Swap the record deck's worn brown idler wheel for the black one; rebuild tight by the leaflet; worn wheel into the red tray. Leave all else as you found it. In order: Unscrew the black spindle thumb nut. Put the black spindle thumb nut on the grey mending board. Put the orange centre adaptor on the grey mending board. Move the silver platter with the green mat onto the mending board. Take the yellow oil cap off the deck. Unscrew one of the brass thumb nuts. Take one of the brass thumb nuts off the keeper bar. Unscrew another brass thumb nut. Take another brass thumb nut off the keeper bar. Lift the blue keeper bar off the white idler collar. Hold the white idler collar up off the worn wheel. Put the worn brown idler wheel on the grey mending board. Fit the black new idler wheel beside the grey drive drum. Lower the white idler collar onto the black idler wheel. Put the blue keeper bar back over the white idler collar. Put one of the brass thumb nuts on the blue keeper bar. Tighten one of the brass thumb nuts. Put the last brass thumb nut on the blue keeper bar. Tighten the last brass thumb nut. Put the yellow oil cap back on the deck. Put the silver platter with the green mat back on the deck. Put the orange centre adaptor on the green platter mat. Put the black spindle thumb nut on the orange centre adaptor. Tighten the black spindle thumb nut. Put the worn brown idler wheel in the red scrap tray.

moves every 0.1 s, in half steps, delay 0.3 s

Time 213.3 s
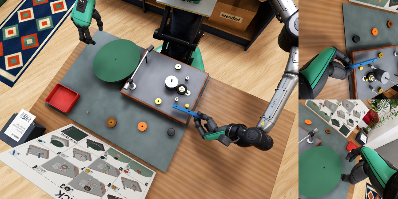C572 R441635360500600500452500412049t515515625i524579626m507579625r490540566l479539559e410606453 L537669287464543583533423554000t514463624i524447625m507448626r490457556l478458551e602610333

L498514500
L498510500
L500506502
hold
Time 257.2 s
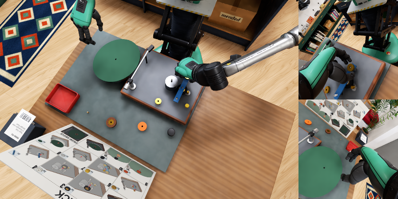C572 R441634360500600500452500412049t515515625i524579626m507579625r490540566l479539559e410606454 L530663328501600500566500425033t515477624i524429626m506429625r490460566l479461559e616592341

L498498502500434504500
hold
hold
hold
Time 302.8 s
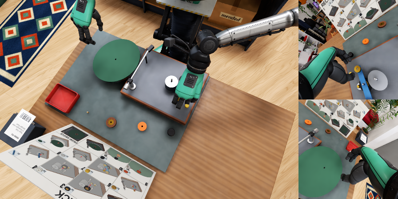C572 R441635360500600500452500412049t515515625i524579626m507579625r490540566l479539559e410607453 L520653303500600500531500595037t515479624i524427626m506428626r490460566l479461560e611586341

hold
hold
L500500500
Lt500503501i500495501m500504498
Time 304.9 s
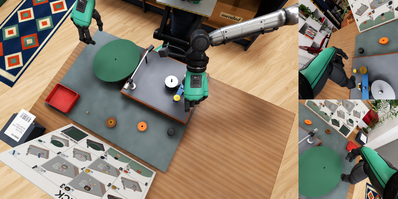C572 R441635360500600500452500412049t515515625i524579626m507579625r490540566l479539559e410606453 L526655300500600495500505600034t516486612i515419616m506456574r490460566l479461560e608584340

L506516498498492500500i501506499
L502518498t500500499i501505500
L500516500i500502500
L500514500t500501500
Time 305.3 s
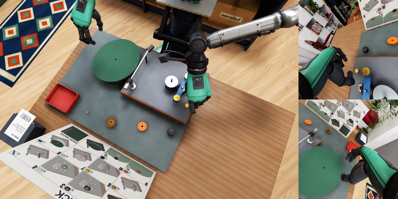C572 R441635360500600500452500412049t515515625i524579626m507579625r490540566l479539559e410606453 L528658299501600493491507599018t517476607i517430608m506456574r490460566l479461560e607585339

L500514500i500501499
L500516500t500493498i501508497m500500498r500500499l500500499
L500514500t500497500i500501500m501500500r500500501l501500500
L500512500t501495499i501504499m500500499r500500499l500500499
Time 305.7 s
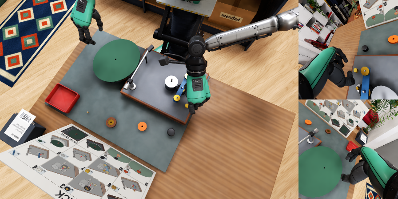C572 R441635360500600500452500412049t515515625i524579626m507579625r490540566l479539559e410606453 L528661299501600493490507599018t517477606i517432608m506456574r490460566l479461560e606587339

Lt500501501i499496501m500500501r500500501l500500501
hold
hold
hold
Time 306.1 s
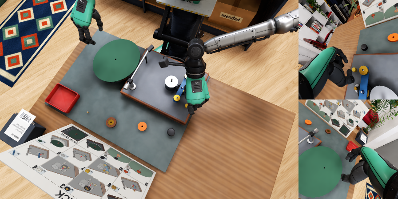C572 R441635360500600500452500412049t515515625i524579626m507579625r490540566l479539559e410606453 L528663299501600493491507599011t517472605i518436607m506456573r490460565l479461559e606587338

L504516500
L506534500
L506540498
L504532498e500528492
L502524500e506526494
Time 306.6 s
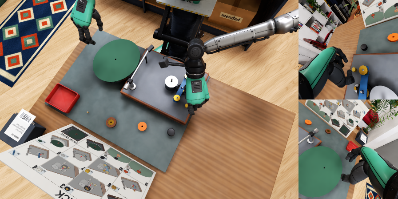C572 R441635360500600500452500412049t515515625i524579626m507579625r490540566l479539559e410606453 L528666299501600493491507599015t517474606i517432607m506456574r490460566l478461560e606589338

L502518500
L500514500
L500514500
hold
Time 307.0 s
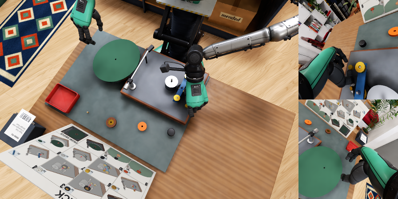C572 R441635360500600500452500412049t515515625i524579626m507579625r490540566l479539559e410606453 L529672299501600493491507599015t517474606i517432607m506456574r490460566l478461560e606593337

hold
hold
Lt500497500i500502500
Lt501495500i501505500
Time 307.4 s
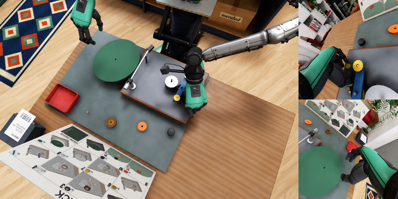C572 R441635360500600500452500412049t515515625i524579626m507579625r490540566l479539559e410606453 L529674298501600493491507599015t517474606i517432607m506456574r490460566l478461560e605594336

hold
Li500505500
Li500505500
L500500502t500499500
Lt500498500i501505500
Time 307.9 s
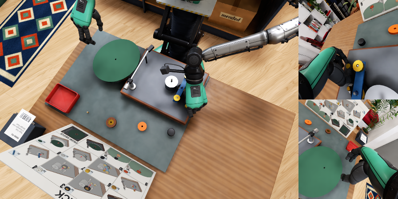C572 R441635360500600500452500412049t515515625i524579626m507579625r490540566l479539559e410606453 L529674298501600493491507599007t518469606i518437607m506456574r490460566l478461560e605594336

Lt500501500i500501500
L500500500t500498498i500502498m500500499r500500498l501500498
Lt501495497i501504497m500500497r500500497l501500497
L500498500i501505497r500500497
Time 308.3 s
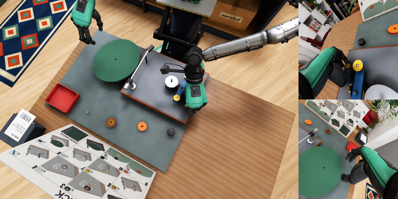C572 R441635360500600500452500412049t515515625i524579626m507579625r490540566l479539559e410606453 L529674299501600493491507599005t518469607i518441608m506456574r490460566l478461560e605594336

L500492500t500495499i501506498m500500497r500500497l501500497
L500486500m500500497r500500497
L500482500t500495498m500500497r500500497l500500498
L500480500m500500497r500500497l500500498
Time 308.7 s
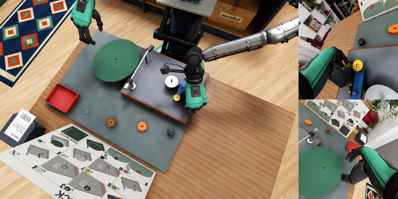C572 R441635360500600500452500412049t515515625i524579626m507579625r490540566l479539559e410606453 L529674299501600493491507599003t518467605i518441607m506456571r490460563l479461557e605594336

L500472500
L500466502i501506497m500500497r500499497l500499498
L498460506
L496462514m500500497l500499498
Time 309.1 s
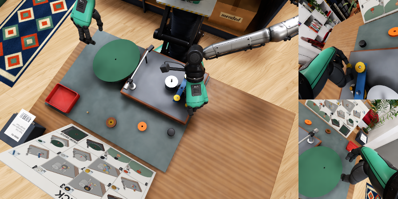C572 R441635360500600500452500412049t515515625i524579626m507579625r490540566l479539559e410606453 L529670298501600493491507599003t518467606i518441608m506456567r490460560l479461554e606593337

L495472524
L491486536m500499498r499499499l500499499
L489496540
L487500542
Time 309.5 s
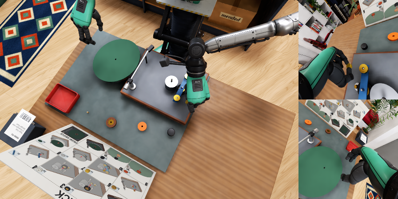C572 R441635360500600500452500412049t515515625i524579626m507579625r490540566l479539559e410606453 L528663300501600493491507599003t518467606i518441608m506456564r490459557l479460552e608590338

L489502542r500498499l500499499
L487504542
L489504540e480488499
L491502534e484490499
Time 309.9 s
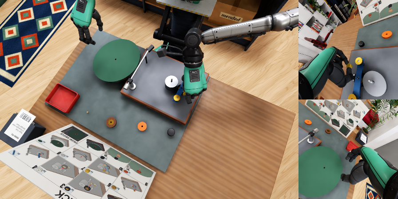C572 R441635360500600500452500412049t515515625i524579626m507579625r490540566l479539559e410606453 L526662309501600493491507599004t518467606i518441608m506455563r490459557l478459551e606589338

L495500520
hold
L500500502
hold
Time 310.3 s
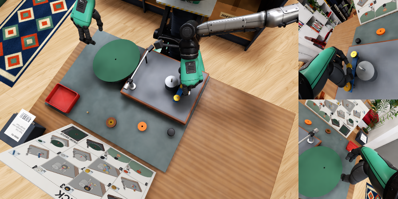C572 R441634360500600500452500412049t515515625i524579626m507579625r490540566l479539559e410606453 L524662316501600493491507599004t518467606i518441608m506455563r490457556l478458551e603587337

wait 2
L504504498
L508508498500500502500
L506510498
L504512500
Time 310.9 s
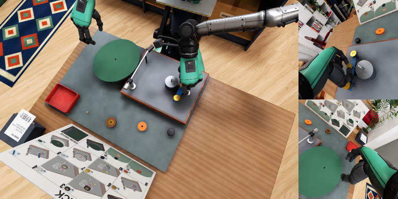C572 R441635360500600500452500412049t515515625i524579626m507579625r490540566l479539559e410606454 L524663316501600493491507599004t518467606i518441608m506455563r490457556l478458551e603588337

L500510500
L500508500
L500508500
L500508500
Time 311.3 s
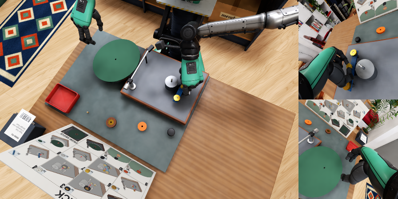C572 R441635360500600500452500412049t515515625i524579626m507579625r490540566l479539559e410606454 L525665316500600493491507599004t518467606i518441608m506455563r490457556l478458551e603589337

hold
hold
hold
Lt501488494i503513493m500500501r500500501l501501501
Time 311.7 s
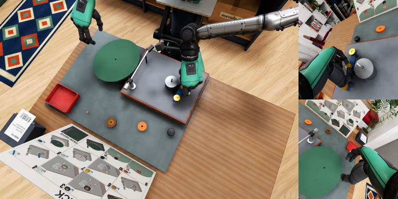C572 R441635360500600500452500412049t515515625i524579626m507579625r490540566l479539559e410606454 L525667316500600493491507599004t518467606i518441608m506455563r490457556l478458551e603589337

L500500500t502479487i504521486m500500502r500501502l501501502
L500502500t504473481i504525479m500500501r500500501l501501501
L500504500i501525479r500500499
L500506500t504471479i504527478m500500499l500499499
L500506500t504472480i506527479
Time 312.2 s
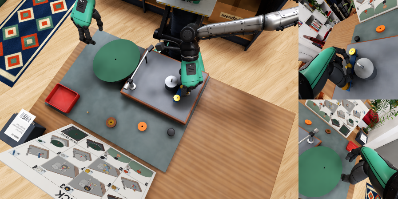C572 R441634360500600500452500412049t515515625i524579626m507579625r490540566l479539559e410606453 L525667316500600493491507599003t517467606i522442608m506455564r490458557l479459552e603590337

L500508500r500499499
L500510500
L502514500
L502514498
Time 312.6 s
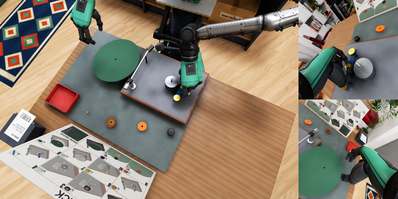C572 R441634361500600500452500412049t515515625i524579626m507579625r490540566l479539559e410606454 L525667316500600493491507599003t518466606i519441608m506455563r490457556l478458551e603590337

L502514498
hold
hold
L502510498
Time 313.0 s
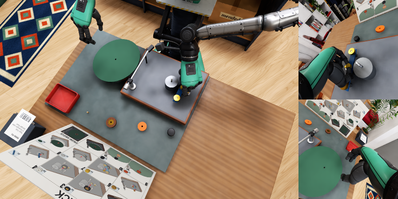C572 R441634361500600500452500412049t515515625i524579626m507579625r490540566l479539559e410606454 L525667316500600493491507599003t518466606i518441608m506455563r490457556l478458551e603590336

L502506498
L502504498
L502500498
L502496498
L500494498
hold
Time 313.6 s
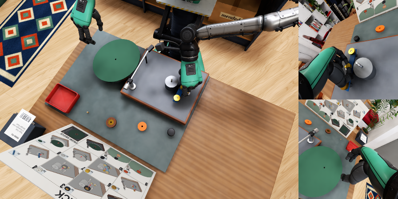C572 R441635361500600500452500412049t515515625i524579626m507579625r490540566l479539559e410606454 L525667316500600493491507599003t518466606i518441608m506455563r490457556l478458551e603590337

hold
hold
L502496498t502484491i503516490
L502498498t500500499i500501500
Lt500501500i500499500
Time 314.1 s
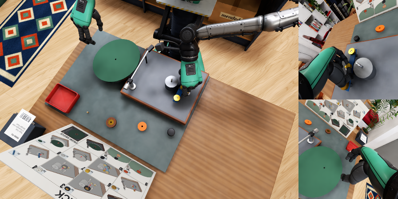C572 R441634360500600500452500412049t515515625i524579626m507579625r490540566l479539559e410606453 L525667316500600493491507599003t518466607i518441608m506455563r490457556l478458551e603590337

Lt500502500i499498500
Lt500502499i500498499
L500498500t500502499i500497499
L500488500t499507500i499492500m500501504r500502503l501502502
L500478502t499508500i499494500m500500506r500501503l500501503
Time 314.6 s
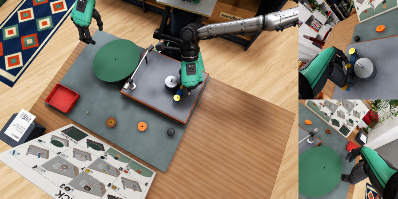C572 R441634360500600500452500412049t515515625i524579626m507579625r490540566l479539559e410606453 L525667316500600493491507599006t519468607i518440609m506455563r490457556l478458551e603590337

L500470502t499504500m500500506r500502506l501502506
L500466502t500499500m500500506l500501504
L500454500t500498500m500501505
L498444502500498500500r500500502l500500502
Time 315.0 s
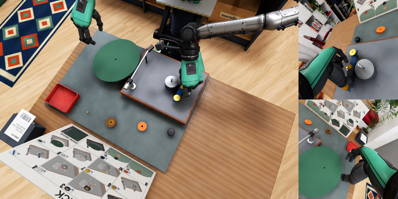C572 R441635360500600500452500412049t515515625i524579626m507579625r490540566l479539559e410606453 L525664316500600493491507599017t518476607i517433608m506456568r490458559l478459553e604588337

L495436516504486500500r500500502
L489438532508472502500r500500502l500500502e468462507
L483452541510464502500r500500502e454468501
L483472539510466502500e454482497
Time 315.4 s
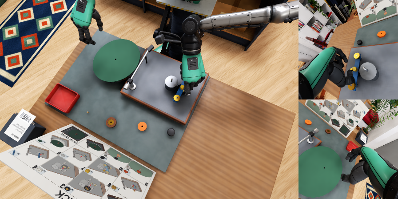C572 R441635360500600500452500412049t515515625i524579626m507579625r490540566l479539559e410606453 L525654317500600493489507599015t518474607i517432608m506457574r490459563l478460558e605585339

L489488524508478500500e470492497
hold
L500500502500498500500
Lr500501501
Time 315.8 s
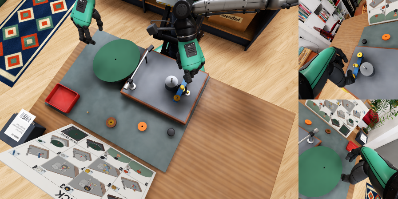C572 R441635360500600500452500412049t515515625i524579626m507579625r490540566l479539559e410606453 L522646324500600498469501595015t518474607i517432608m506457574r490459565l478460559e598580339

hold
L500500500
Lt500502504i499496506m500500505
Lt500512514i499484515m499498521r499501513l501502506
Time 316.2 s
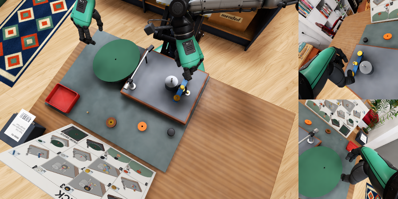C572 R441634360500600500452500412049t515515625i524579626m507579625r490540566l479539559e410607453 L522646325500600500465500594015t518474607i517432608m506457574r490459566l478460559e596580339

Lt499526517i501471516m498478542r498492537l501500527
Lt500532511i503469508m498445544r497459553l497475546
Lt499524503i505481501m499447527r498433539l493445539
Lt498512499i504492498m500461507r499449516l493442516
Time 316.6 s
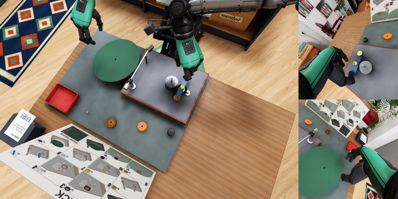C572 R441635360500600500452500412049t515515625i524579626m507579625r490540566l479539559e410607453 L522646325500600500465500594028t518482617i516421621m506457589r490462575l479462563e597580339

Lt498505499m500483500r501474500l496463497
Lr500490498l499484494
Li500499500m500497500l500492496
hold
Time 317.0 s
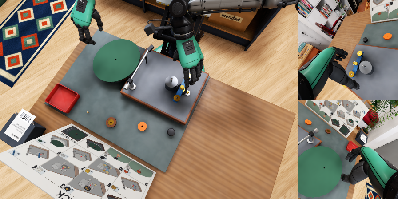C572 R441635360500600500452500412049t515515625i524579626m507579625r490540566l479539559e410607453 L522646325500600500465500594096t515511623i521395624m504397625r487400623l472403606e597580339

Rt500495501i500506501m500503501r500499503l500500501
Rt500486501i499516501m499511501r500498518l502496509
Rt500478499i498522499m498520500r497520546l500506534
Rt500478497i498519497m498523499r496557551l496535547
